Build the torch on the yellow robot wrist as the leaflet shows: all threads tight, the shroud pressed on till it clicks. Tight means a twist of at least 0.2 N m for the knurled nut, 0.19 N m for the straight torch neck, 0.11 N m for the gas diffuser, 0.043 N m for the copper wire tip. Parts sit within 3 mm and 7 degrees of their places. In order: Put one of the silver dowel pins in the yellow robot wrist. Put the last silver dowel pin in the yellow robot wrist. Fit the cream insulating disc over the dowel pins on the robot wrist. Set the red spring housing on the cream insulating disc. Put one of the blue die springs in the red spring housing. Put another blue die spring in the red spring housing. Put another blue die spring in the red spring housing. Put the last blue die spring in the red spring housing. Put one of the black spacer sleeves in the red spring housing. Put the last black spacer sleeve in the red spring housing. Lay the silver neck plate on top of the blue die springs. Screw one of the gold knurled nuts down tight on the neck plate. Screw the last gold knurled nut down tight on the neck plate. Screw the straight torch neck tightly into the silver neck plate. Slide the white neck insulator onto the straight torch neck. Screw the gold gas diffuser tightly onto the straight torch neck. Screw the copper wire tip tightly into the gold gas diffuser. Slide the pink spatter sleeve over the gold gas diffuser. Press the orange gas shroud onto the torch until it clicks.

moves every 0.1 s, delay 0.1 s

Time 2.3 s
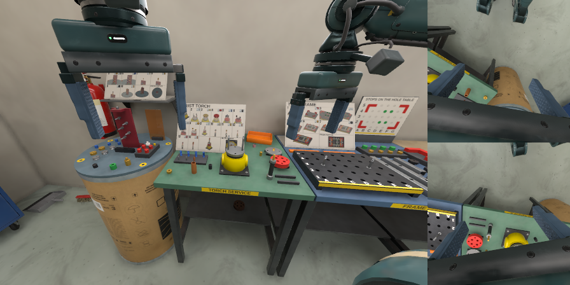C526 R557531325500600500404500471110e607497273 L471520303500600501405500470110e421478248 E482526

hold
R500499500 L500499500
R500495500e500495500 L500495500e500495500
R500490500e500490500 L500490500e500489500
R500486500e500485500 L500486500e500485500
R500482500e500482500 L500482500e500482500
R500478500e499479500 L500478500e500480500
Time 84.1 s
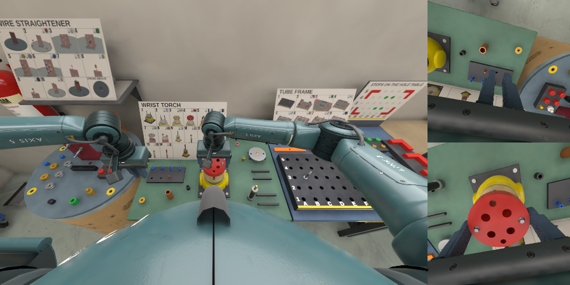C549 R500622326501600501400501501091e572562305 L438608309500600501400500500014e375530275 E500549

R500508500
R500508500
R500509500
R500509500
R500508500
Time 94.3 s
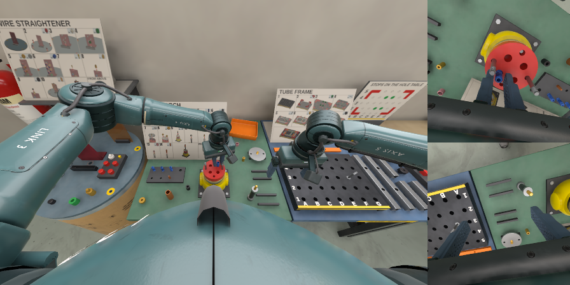C549 R560607307501600501400501501103e624548269 L504623331500600501403500476018e436542312 E500549

L494472500500501500513
L477480505500503500500
L458494508500505501500
L451509509500506500500
L452520510500506500500
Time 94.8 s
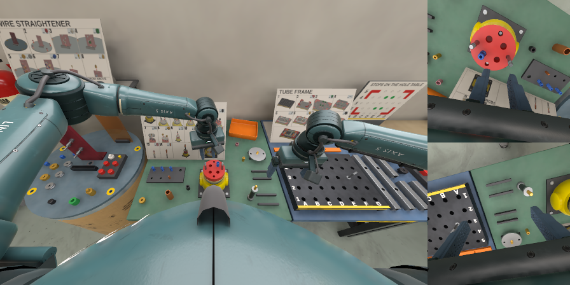C549 R560607307501600501400500501103e625548269 L491615333500600502402500481031e425536311 E500549

L453525510500506500500
L453526510500506500500
L453527509500506500500
L453527509500506500500e476509487
L454526509500505500500e478506487
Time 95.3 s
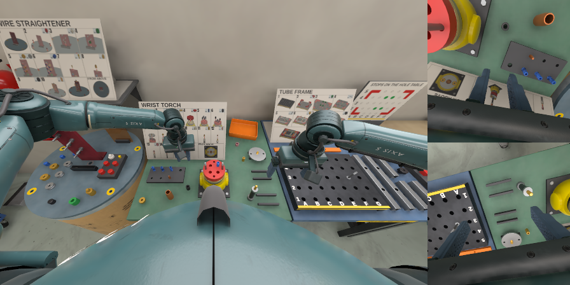C549 R560607307501600501400501501103e625548269 L464629339500600501400500493031e407541304 E500549

L456526509500505500500
L466529507500505500500
L479529505
L490517502501501501500
L498505501
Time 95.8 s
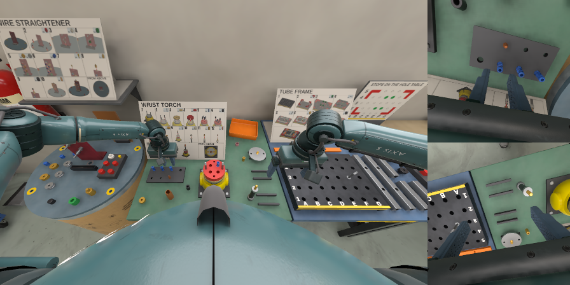C549 R560607307501600501400501502103e625548269 L446643342500600501400500501031e399547299 E500549

L500500500500500500500
hold
hold
L500507500
L500515500
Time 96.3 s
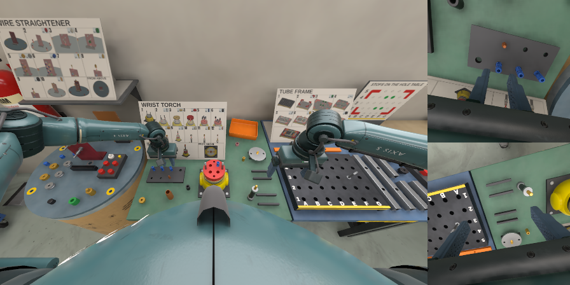C549 R560607307501600501400501502103e625548269 L446644342500600501400500501031e399548299 E500549

L500518500
L500517500
L500513500
L501508500
hold
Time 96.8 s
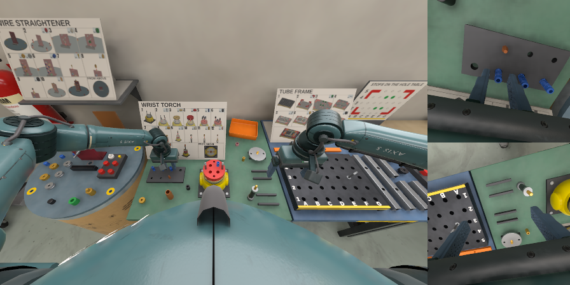C549 R560607307501600501400501501103e625548269 L446653342500600501400500501031e402553300 E500549

hold
hold
L499500500500500500469
hold
hold
hold
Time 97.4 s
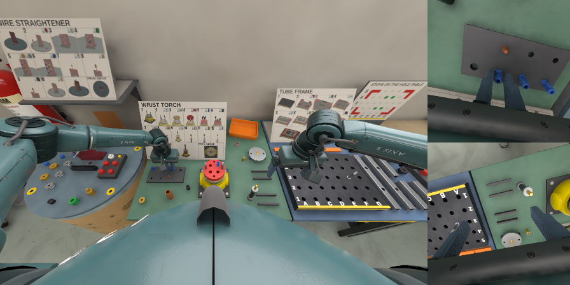C549 R560607307501600501400501501103e625548269 L446653342500600501400500501014e402553300 E500549

hold
hold
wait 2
L500494500
L501487499
L505482499500501500500
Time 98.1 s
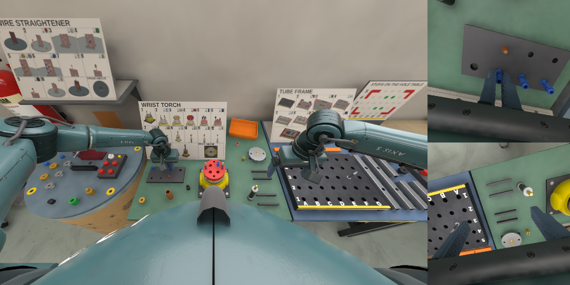C549 R560607307501600501400501501103e625548269 L446652342500600501400500501011e402553300 E500549

L510479498500502500500
L520473495500503500500
L529468493500505500500
L534466492500505501500
L534466492499504501500e515481511
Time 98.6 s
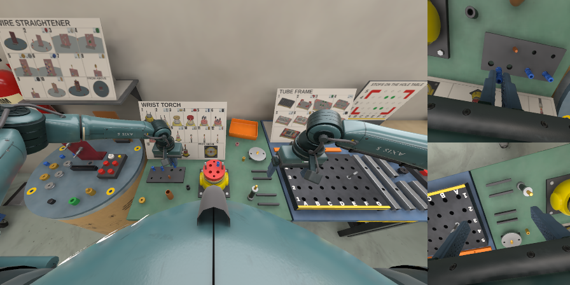C549 R560607307501600501400501502103e625548269 L455638340500600502400500506011e402546301 E500549

L534466492499505500500
L534466492500505500500
L535467492500505500500
L535467492500504500500
L535467492500504500500
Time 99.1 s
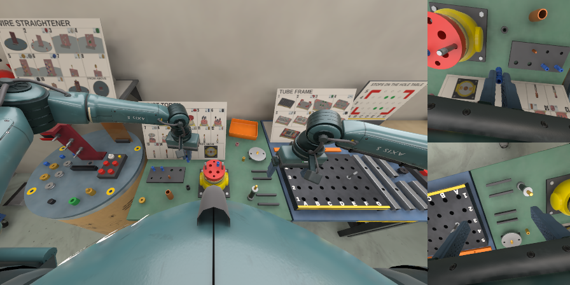C549 R560607307501600501400501502103e625548269 L474619336499600502401499515011e410536306 E500549

L535470491499505500500
L537486491499505500500
L536504492500505500500
L523519495500505500500
L508526499500504499500
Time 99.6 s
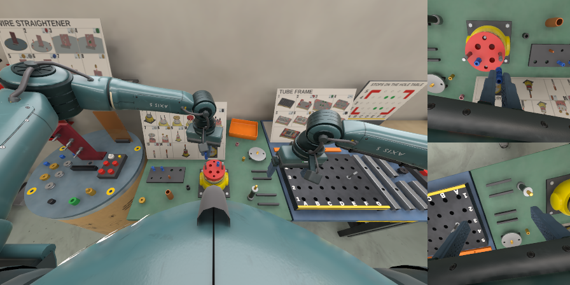C549 R560607307501600501400501502103e624548269 L494609331499600501403499524011e425533311 E500549

L500519500
L499507500
hold
hold
L500505501
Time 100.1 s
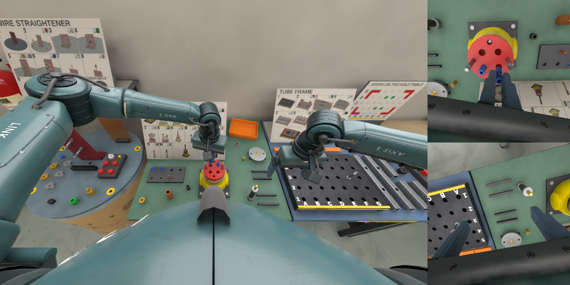C549 R560607307501600501400501501103e624548269 L496617331500600501404500527011e427537312 E500549

L500509501
L501508500
L501505500
L500505500
L499505500
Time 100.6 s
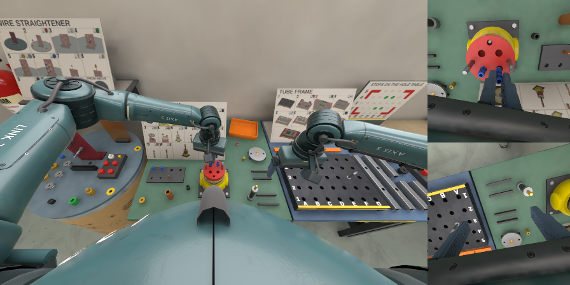C549 R560607307501600501400501502103e625548269 L496620331500600501404500527011e428539312 E500549

L499506500
L500507500
L500507500e504499501
L500507500e504499501
L500504501e501502500
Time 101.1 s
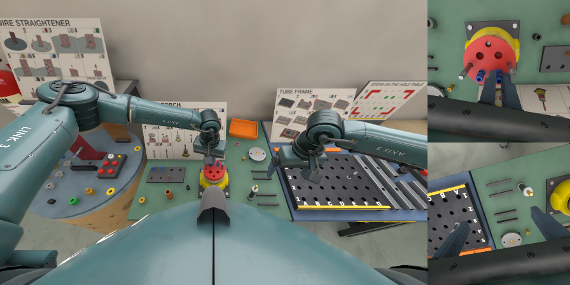C549 R560607307501600501400501501103e625548269 L496623331500600501404500527011e429540312 E500549

L500503500
hold
hold
hold
L500500500500500500510
L500500500500500500507
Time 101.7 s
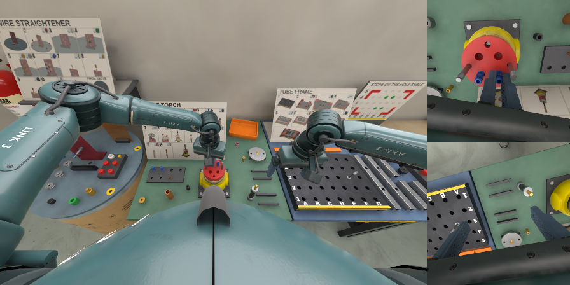C549 R560607307501600501400501502103e625548269 L496625331500600501404499527011e429541312 E500549

hold
hold
hold
hold
L500494500
L500487500
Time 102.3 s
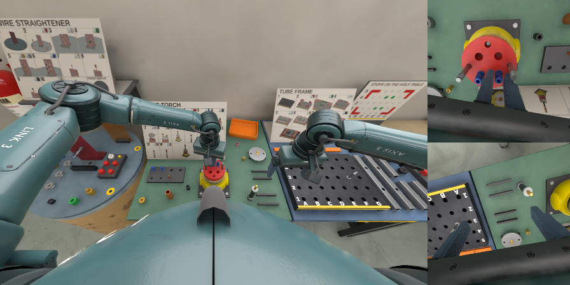C549 R560607307501600501400501501103e625548269 L496625331500600501404499527018e429541312 E500549

L500480500
L497477500500499500513
L483479503500497500500
L467486506500496500500
L458499508500495500500
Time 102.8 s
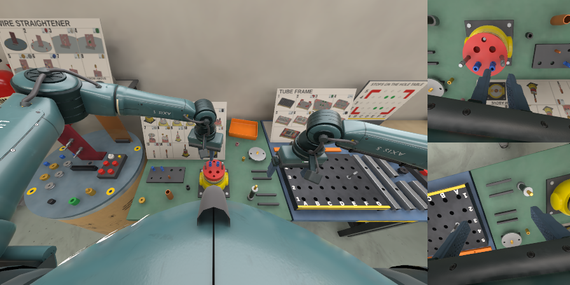C549 R560607307500600501400500501103e624548269 L491614332500600502403499524031e424535311 E500549

L456513508500495500500
L456521508500495500500
L456523508500495500500
L456522509500495500500
L457523508500495500500
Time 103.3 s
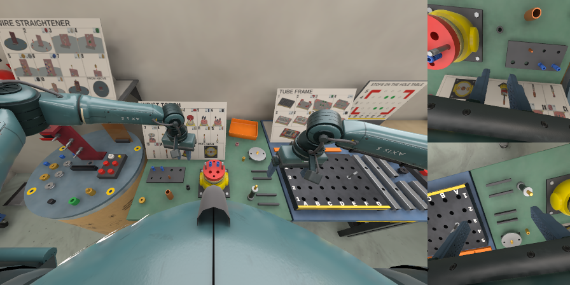C549 R560607307500600501400500501103e625548269 L466622336500600502401500515031e406537304 E500549

L457523508500495500500e480506487
L457523508500494500500
L457522509500494500500
L459524508500495500500
L470526506501496500500
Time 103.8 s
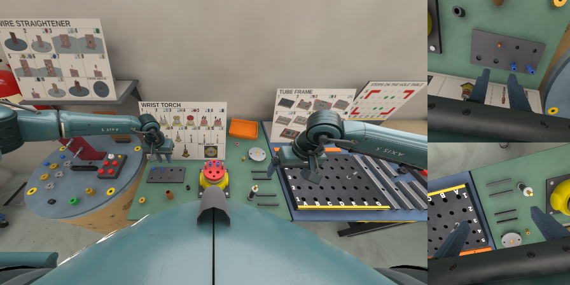C549 R560607307501600501400501502103e625548269 L442635341500600501400500505031e395542297 E500549

L482526504
L492516502500499500500
hold
hold
L500499500
hold
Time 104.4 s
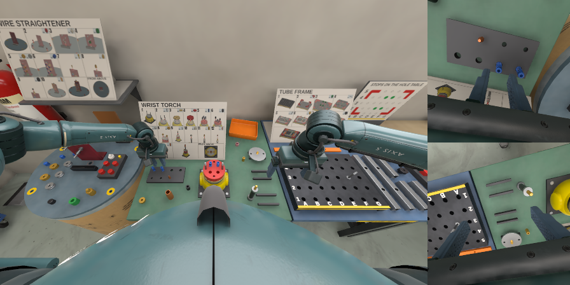C549 R560607307501600501400501502103e625548269 L435644342500600501400500502031e393547295 E500549

hold
L500508500
L500515500
L500518500
L500517500
L500513500
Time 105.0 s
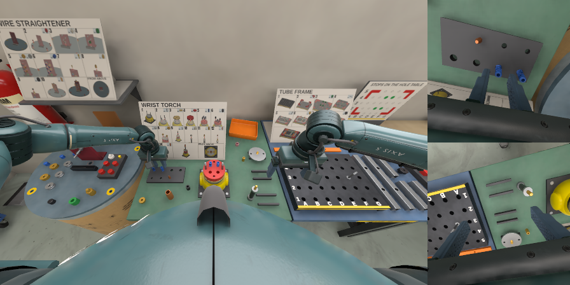C549 R560607307501600501400501501103e625548269 L435649342500600501400500502031e395550295 E500549

L500508499
hold
hold
hold
L500500500500500500469
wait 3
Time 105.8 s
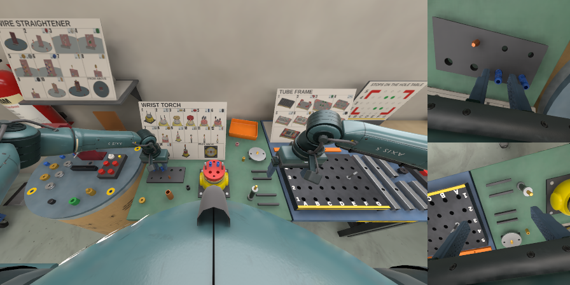C549 R560607307501600501400501501103e625548269 L435653342500600501400500502031e396552296 E500549

hold
hold
hold
hold
hold
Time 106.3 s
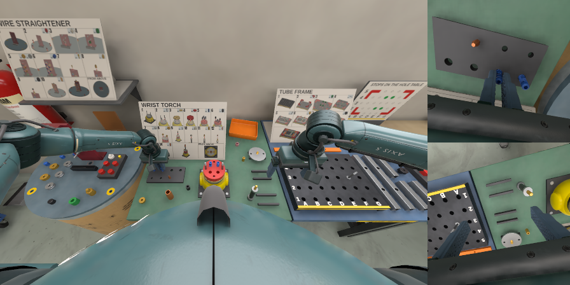C549 R560607307501600501400501501103e625548269 L435653342500600501400500502011e396552296 E500549

hold
L500493500
L501486500
L507481499500501500500
L514477496500502500500
L525473493500503500500e502483505
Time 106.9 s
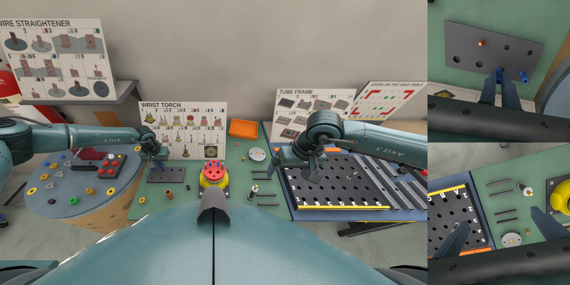C549 R560607307501600501400501502103e625548269 L437647342500600501400500503011e395550295 E500549

L535469489500504500500
L539468488499504501500
L540469488499504501500
L540469488500504500500
L540469489500504500500
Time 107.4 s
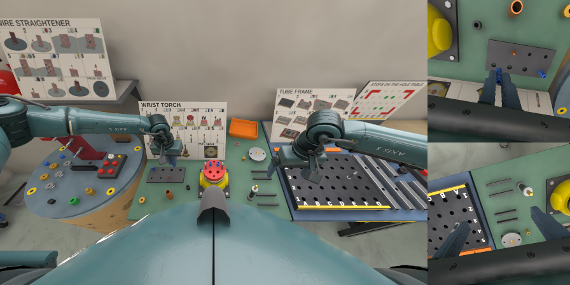C549 R560607307501600501400501501103e625548269 L457629336500600502400499510011e399541300 E500549

L539469489499504500500
L540469489499504500500
L540469488500504500500
L540470488500504500500e525485511
L542477488500504500500e532488512
